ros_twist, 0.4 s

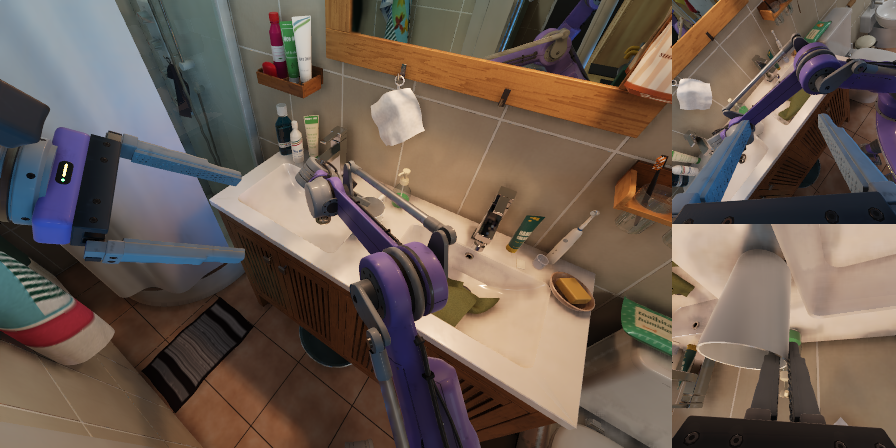R 662 -209 958, 24 -67 -71, 94 34 -1, 8. L 259 63 1363, 21 -78 -59, -95 -1 -32, 80. Camera 35 -13 1580, 66 -11 -75, -17 -99 0

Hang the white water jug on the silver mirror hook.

right_twist: {linear: {x: 0.018, y: -0.019, z: 0.095}, angular: {x: 0.00, y: 0.00, z: 0.00}}
right_gripper: {position: 0.000}
left_twist: {linear: {x: 0.000, y: 0.000, z: 0.000}, angular: {x: 0.00, y: 0.00, z: 0.00}}
left_gripper: {position: 0.080}
